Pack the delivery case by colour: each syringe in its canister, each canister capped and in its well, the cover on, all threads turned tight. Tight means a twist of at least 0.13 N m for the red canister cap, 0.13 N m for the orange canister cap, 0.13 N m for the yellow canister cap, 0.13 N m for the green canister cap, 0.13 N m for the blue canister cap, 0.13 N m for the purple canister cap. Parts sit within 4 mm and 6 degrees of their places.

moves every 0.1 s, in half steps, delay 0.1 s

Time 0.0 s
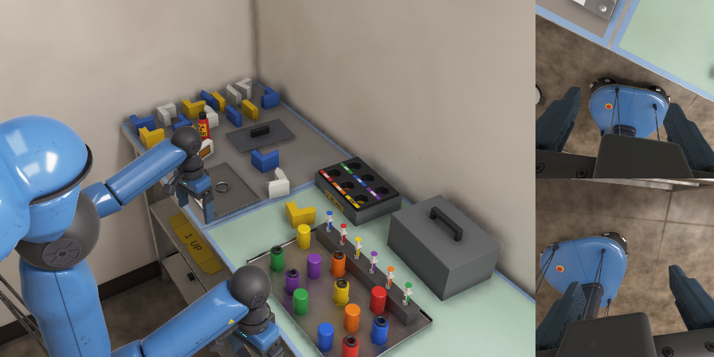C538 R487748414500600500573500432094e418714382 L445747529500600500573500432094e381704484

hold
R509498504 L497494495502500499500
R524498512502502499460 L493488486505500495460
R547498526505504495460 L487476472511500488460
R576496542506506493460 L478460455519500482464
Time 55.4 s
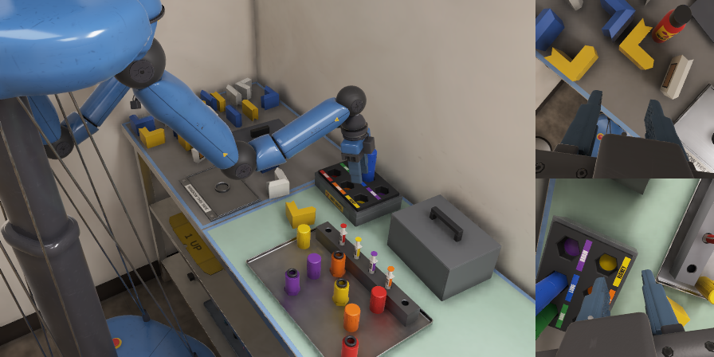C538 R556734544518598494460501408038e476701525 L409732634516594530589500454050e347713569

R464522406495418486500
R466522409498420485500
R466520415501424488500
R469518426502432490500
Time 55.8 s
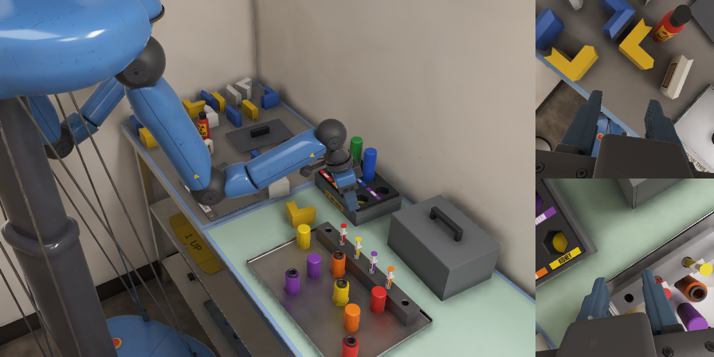C538 R548739523528596507521501402038e458710512 L409732634516594530589500454050e347713569

R476514447502450492500
R486508465501470494500
R494504484500486498500
hold
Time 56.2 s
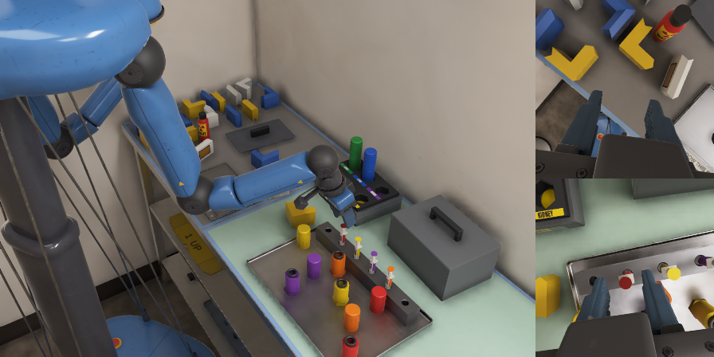C538 R543741512530594519552501414038e451712507 L409732634516594530589500454050e347713569

R500500500498500500500
hold
R500498500500500500500
R500490500e502490500 L500490500e500490500
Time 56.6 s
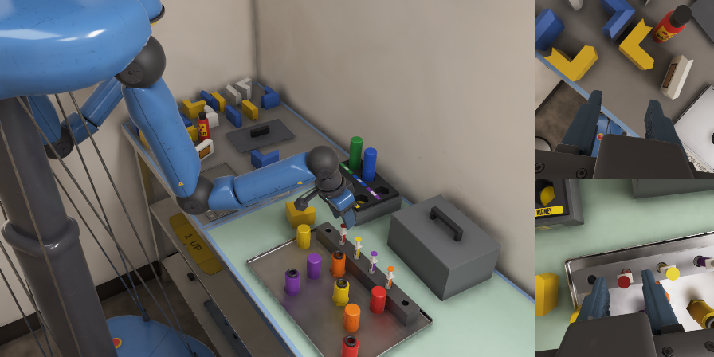C538 R543741512530594518552500415038e451712507 L409732634516594530589500454050e347713569

R500476500e500476500 L500476500e500476500
R500468500e500466500 L500468500e500468500
R500472500e500472500 L498472500e500472500
Re500484500 L498486500e500486500
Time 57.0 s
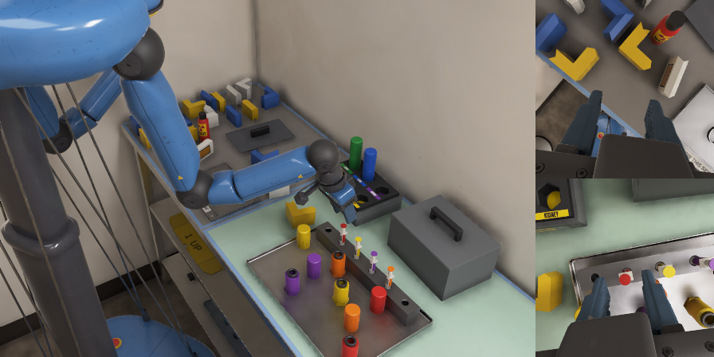C538 R543736512529594518552500415038e451708507 L409727634516594530589500454050e347709569

hold
hold
R500498500
hold
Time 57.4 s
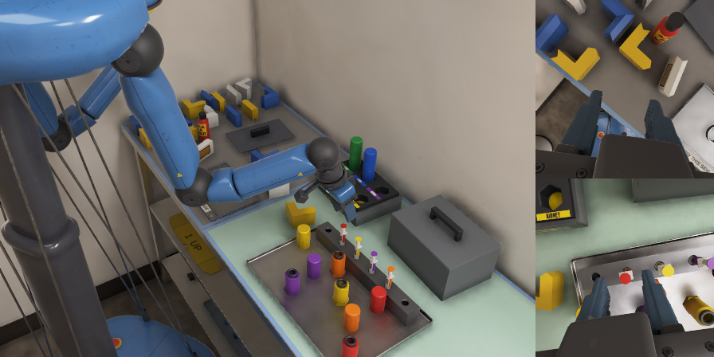C538 R543735512529594518552500415038e451706507 L409726634516594530589500454050e346707569

R500500500
R500516502
R500538506498498500500
R500562506
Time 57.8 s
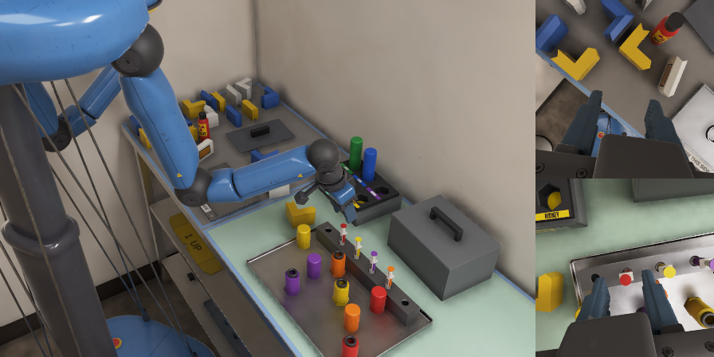C538 R543738513529594518552500415038e450706507 L409726634516594530589500454050e346707569

R501578502500500500479
R500570500
R498550500500500500500
R498526500
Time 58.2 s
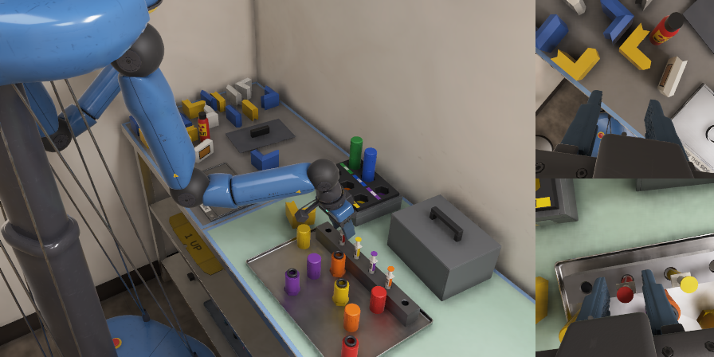C538 R544753514529594518553500415032e447707507 L409726634516594530589500454050e346707569

hold
hold
hold
R500502500500500502495
hold
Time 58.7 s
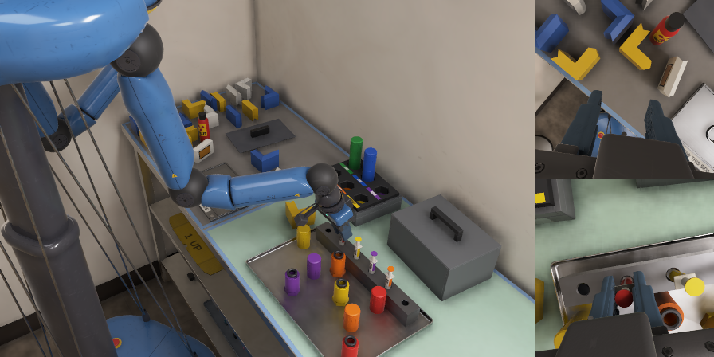C538 R544755514530594518553500415020e447707507 L408726634516594530589500454050e346707569

hold
R500484500500500500500
R500464500
R500438498
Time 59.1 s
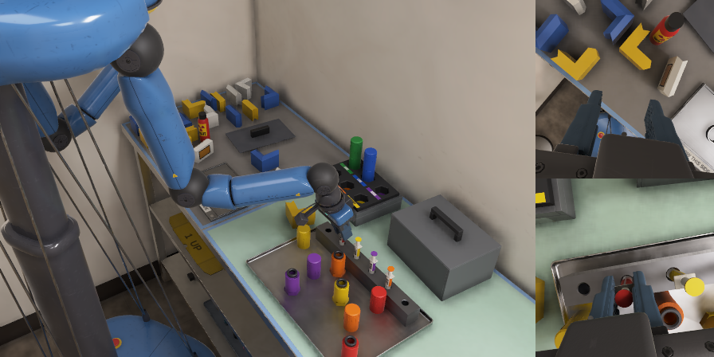C538 R543754514529594518553500415020e447707507 L409726634516594530589500454050e346707569

R500422494
R497424470500508500500
R497438439500516500500
R495462406500524500500
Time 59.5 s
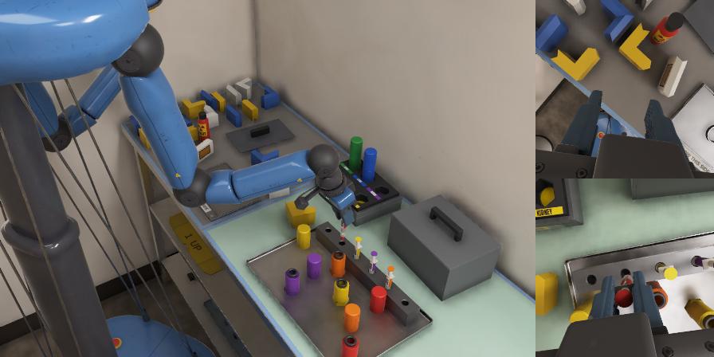C538 R544740512529594518552500415020e450706507 L409726634516594530589500454050e346707569

R493482381500530500500
R494494370500532500500
R494498369500532502500
R494500369498532501500
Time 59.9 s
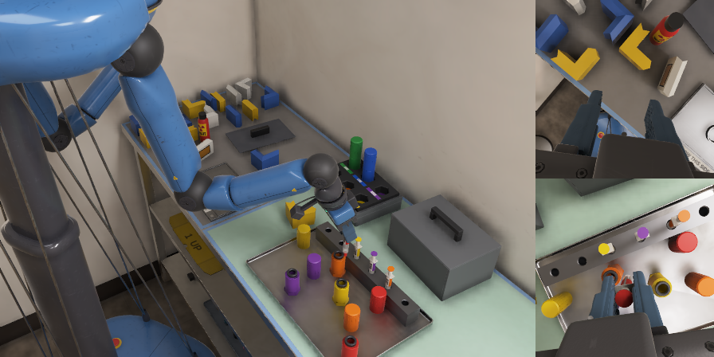C538 R542733486533594511532500405020e451706502 L409726634516594530589500454050e346707569

R492500370498534500500
R492498370498534500500
R492500370500534502500
R493504374500532502500
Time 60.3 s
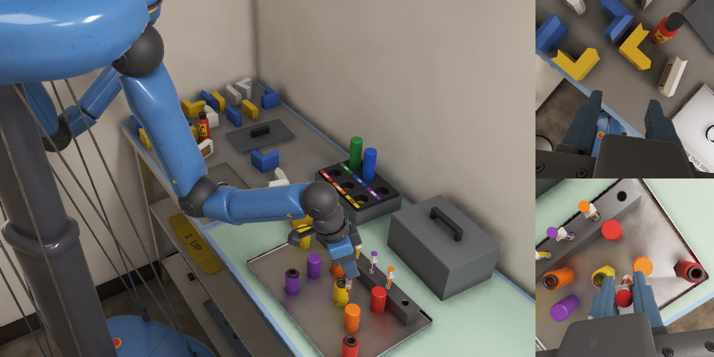C538 R541733458534594503507500400020e455704494 L409726634516594530589500454050e346707569

R494508387498528500500
R497514423498520500500
R498520458498510500500
R500514485498504500500
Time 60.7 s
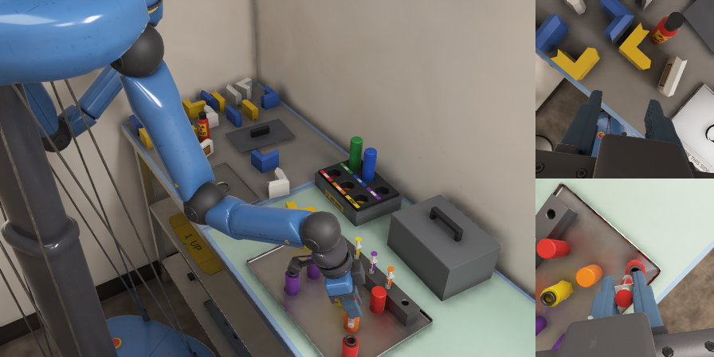C538 R539735434533594496487500401020e459701485 L409726634516594530589500453050e346707569

R500504498
hold
hold
R500512500
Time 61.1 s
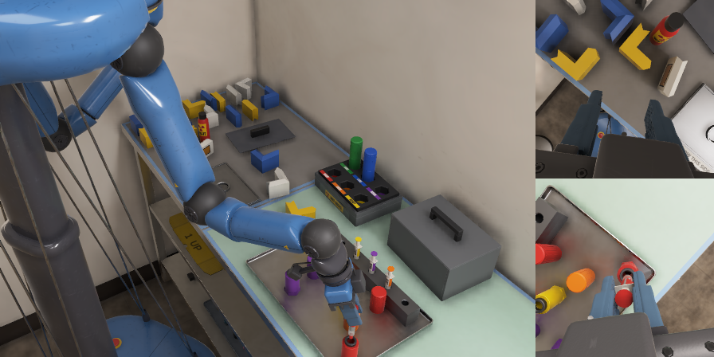C538 R539737432534594494485500401020e459700484 L409726635516594530589500454050e346707569

R500524502
R500534502500500498500
R500540500
R500548500
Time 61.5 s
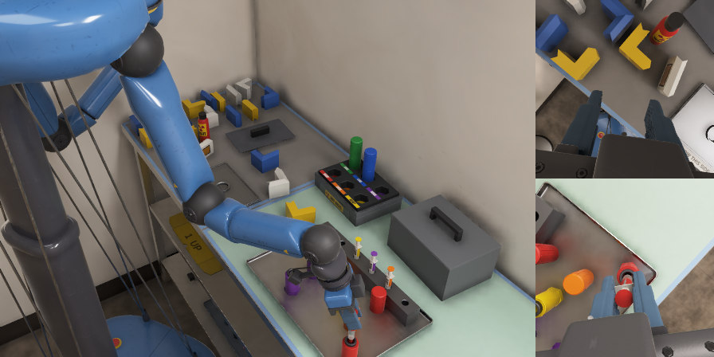C538 R539741432534594495485500401020e458701485 L409726634516594530589500454050e346707569

R500552500
R498542500
R498528500500500500518
R500512500
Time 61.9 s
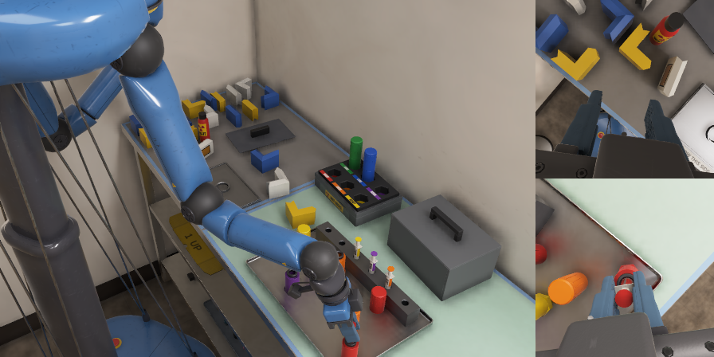C538 R539752432534594495485500401020e457701486 L409726634516594530589500454050e346707569

R500502500
hold
hold
hold
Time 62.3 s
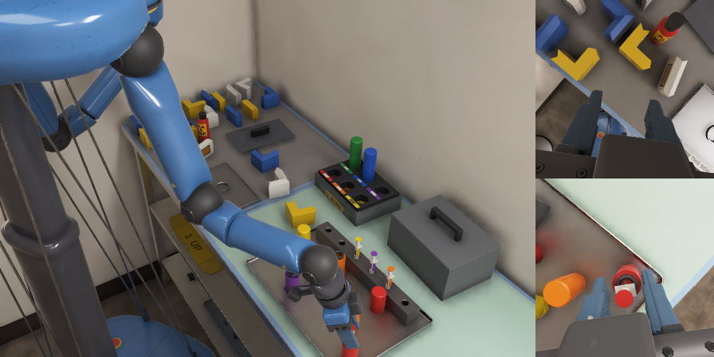C538 R539754432534594495485500401038e457702486 L409726634516594530589500454050e346707569

hold
hold
R500498500
R500486500
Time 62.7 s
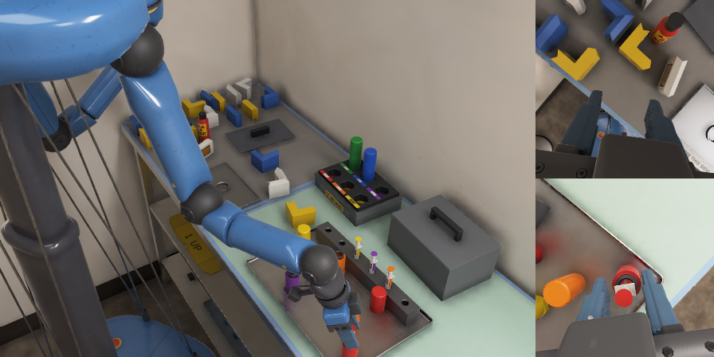C538 R539754432534594495485500401038e457702486 L409726634516594530589500454050e346707569

R500468500500500500512
R500448500
R501434502500498502500
R508446517500490506500
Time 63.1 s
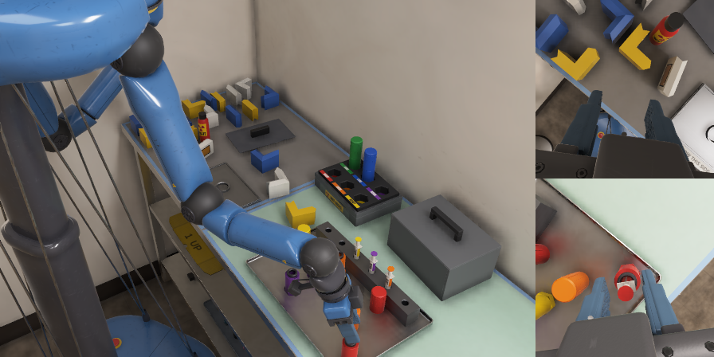C538 R539749432534594495485500401038e458701486 L409726634516594530589500454050e346707569

R520470536501478511500
R534504560502466517500
R546530580500456523500
R551542590497452526500
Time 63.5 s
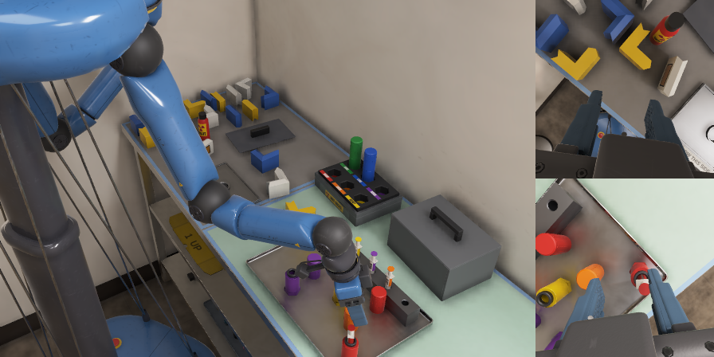C538 R543740440527596500501500400050e463699485 L408726634516594530589500454050e346707569

R552544588496450526500
R547542582495452521500
R541536574493458519500
R529524555493470513500
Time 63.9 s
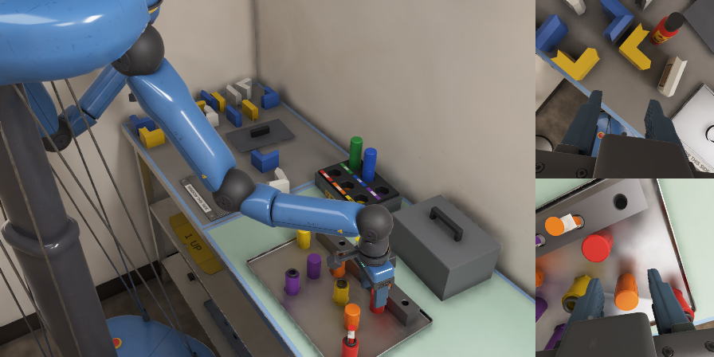C538 R555750459507600503537500407050e477693488 L409726634516594530589500454050e346707569

R519514532496482507500
R507506512
R501500502500498500500
hold
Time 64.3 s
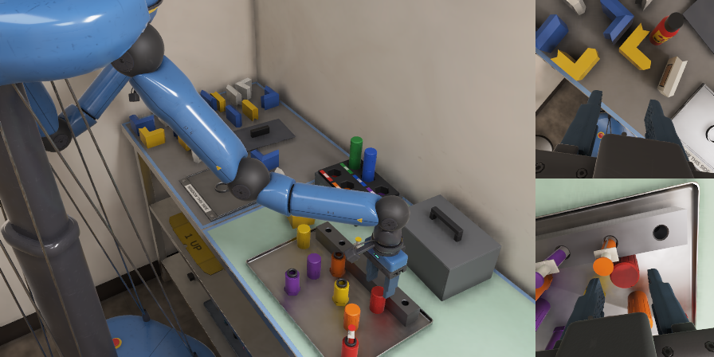C538 R560754467500600500552500414050e484689491 L409726635516594530589500454050e346707569

hold
R500510500
R500524500
R500540500499502498500
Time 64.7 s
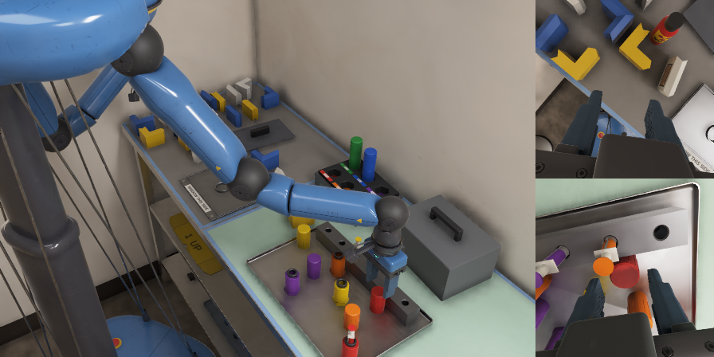C538 R559755467500600500552500414050e484689491 L409726634516594530589500454050e346707569

R500552500499502498476
R500546500500500500500
R500528500
R500512500
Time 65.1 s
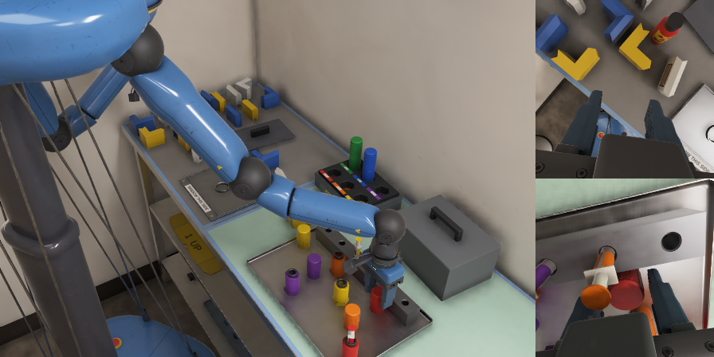C538 R559765467500600500551500414047e485688491 L409726634516594530589500454050e346707569

hold
hold
hold
hold
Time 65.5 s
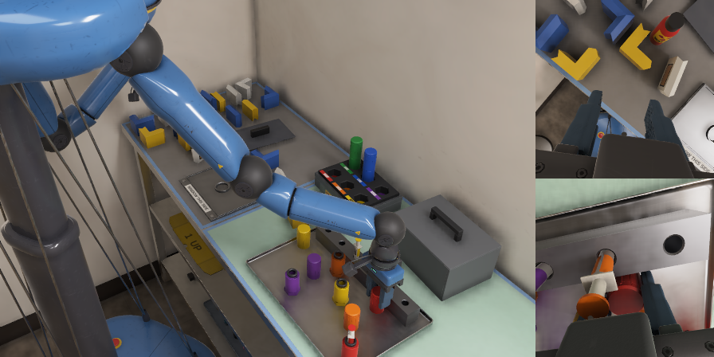C538 R559766467500600500551500414036e485688491 L408726635516594530589500454050e346707569

hold
R499488498500490500500
R497470495500476500500
R494444484500458500500
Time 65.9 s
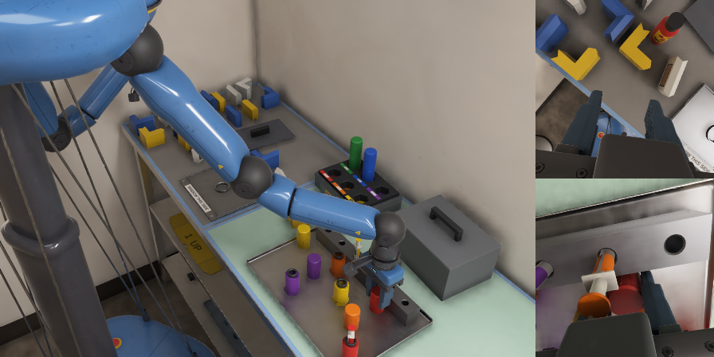C538 R559765467500600500554500416036e485688491 L409726634516594530589500454050e346707569

R483422471500440500500
R470416457500426500500
R464420445500418500500
R458428431500416500500
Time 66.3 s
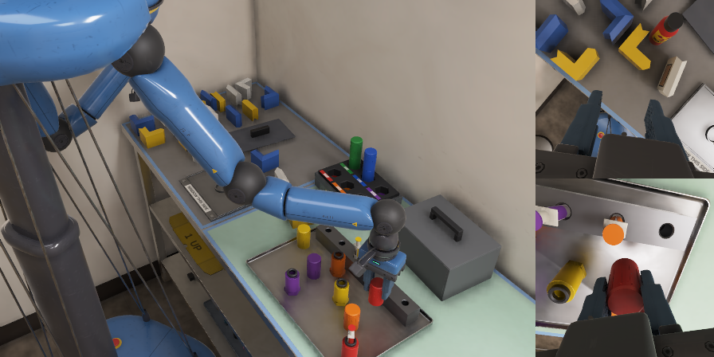C538 R556750461500600500584500446036e480691489 L409726634516594530589500454050e347707569

R455434425500414500500
R454446422500414502500
R454456422500414502500
R458472429500418500500
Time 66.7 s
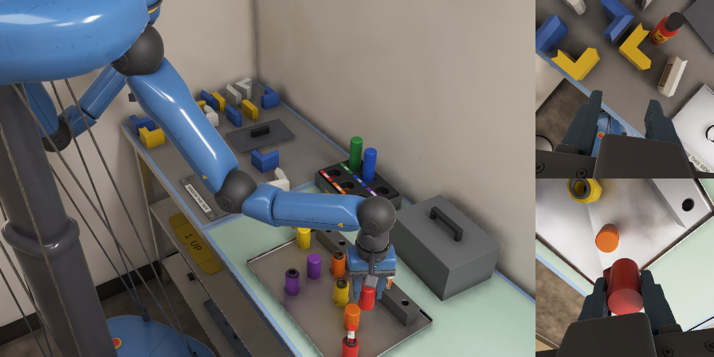C538 R546736445500600500600500509036e477692483 L409726634516594530589500454050e346707569

R463486443500426500500
R476504465500444500500
R490516483500462500500
R495514495498480500500
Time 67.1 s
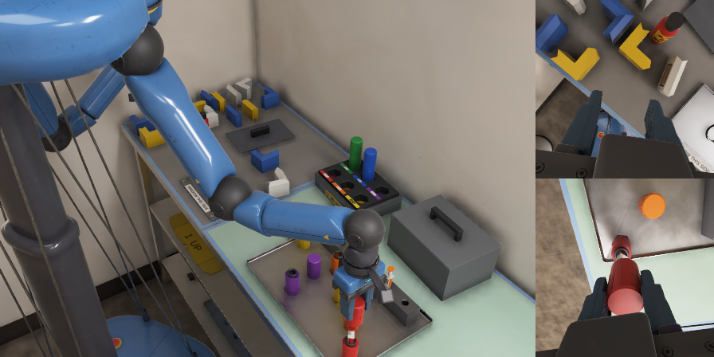C538 R538733433500600501581499559036e474691477 L409726634516594530589500454050e346707569

hold
hold
hold
R500508500
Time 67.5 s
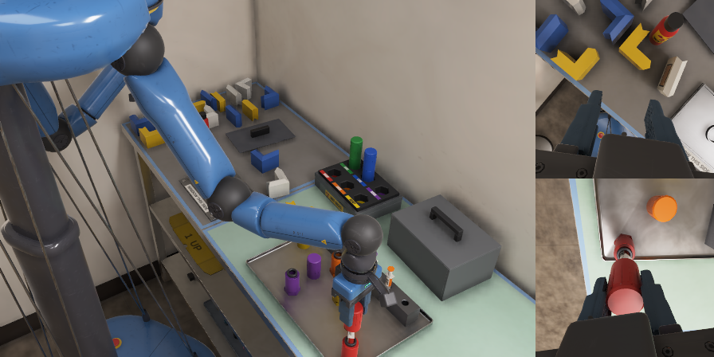C538 R538735432500600500575500566036e473691478 L409726634516594530589500454050e346707569

R500522502498500500500
R500536502
R501544502
R500542500
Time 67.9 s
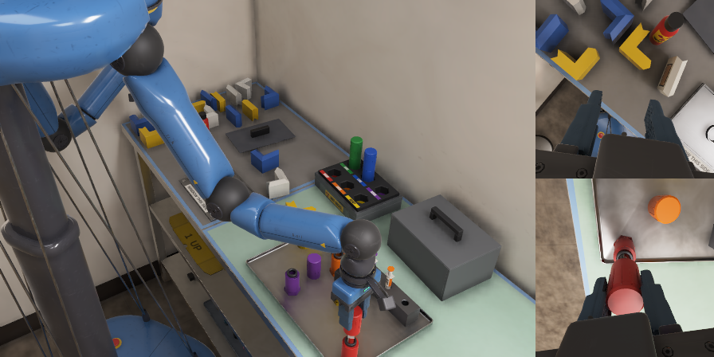C538 R538740432500600499575500566036e473692478 L409726634516594530589500454050e346707569

R500534500
R498526500
R498518500500504500500
R498508500500516500500
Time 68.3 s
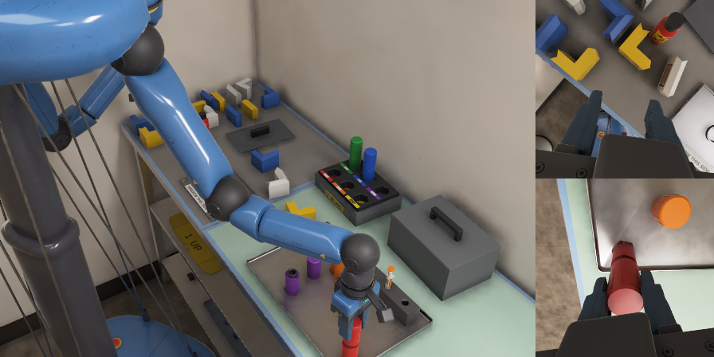C538 R538749432500600499575500566036e472693479 L409726634516594530589500454050e346707569

R500502500500532500500
R500502500498560500500
R500502500498584500500
R500502500500598500500
